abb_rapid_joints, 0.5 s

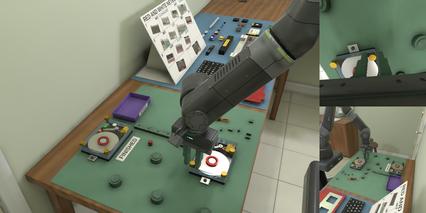R joints -18 35 103 0 42 115, 471 64 43, 0 0 -100, 99 -13 0, 21. Torso joints 409. Base. Camera 320 574 616, 35 -73 -59, -91 -42 -2
MoveAbsJ [-17.9,35.0,103.0,-0.1,42.0,115.4], vmax, fine, tool0;
g_MoveTo 21.1;
Set_torso [408.7];
Set_base [0.0,0.0,0.0];

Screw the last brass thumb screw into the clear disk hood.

MoveAbsJ [-17.9,34.9,103.0,-0.1,42.0,46.6], vmax, fine, tool0;
Set_base [-0.2,0.1,0.0];
